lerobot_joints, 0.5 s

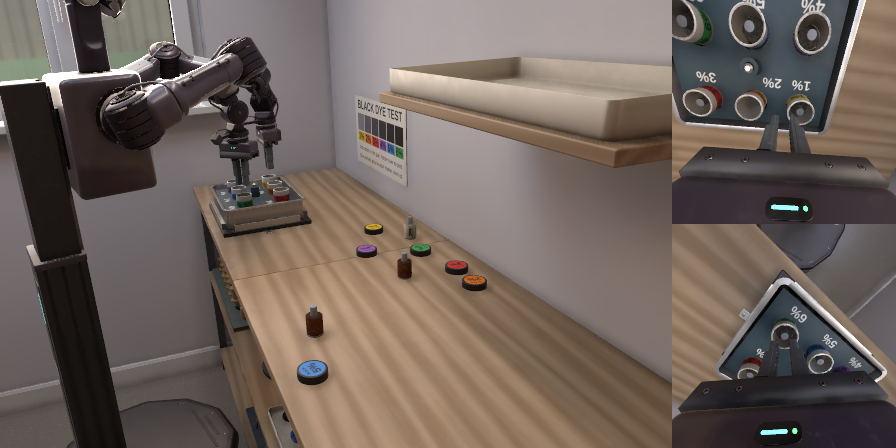R joints 110 -8 -110 83 -70 22 151, 435 105 144, 1 0 -100, -51 86 0, 15. L joints 111 29 -123 75 -72 23 121, 585 221 148, 0 0 -100, 24 97 0, 15. Torso joints 731. Base. Camera -225 -1463 587, 50 80 -33, 84 -55 -6
{"right_j1.pos": 110.2, "right_j2.pos": -7.7, "right_j3.pos": -109.7, "right_j4.pos": 83.1, "right_j5.pos": -70.0, "right_j6.pos": 21.9, "right_j7.pos": 150.7, "right_grip.pos": 14, "left_j1.pos": 111.1, "left_j2.pos": 28.6, "left_j3.pos": -123.2, "left_j4.pos": 75.3, "left_j5.pos": -72.1, "left_j6.pos": 23.1, "left_j7.pos": 121.1, "left_grip.pos": 14, "t1.pos": 730.7, "forward.pos": 0.0, "left.pos": 0.0, "turn_left.pos": 0.0}

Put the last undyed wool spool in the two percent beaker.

{"right_j1.pos": 111.1, "right_j2.pos": -7.5, "right_j3.pos": -108.9, "right_j4.pos": 83.1, "right_j5.pos": -70.9, "right_j6.pos": 22.7, "right_j7.pos": 150.5, "right_grip.pos": 14, "left_j1.pos": 111.1, "left_j2.pos": 28.7, "left_j3.pos": -123.2, "left_j4.pos": 75.4, "left_j5.pos": -72.1, "left_j6.pos": 23.1, "left_j7.pos": 121.1, "left_grip.pos": 14, "t1.pos": 730.7, "forward.pos": -0.6, "left.pos": -0.5, "turn_left.pos": 0.5}
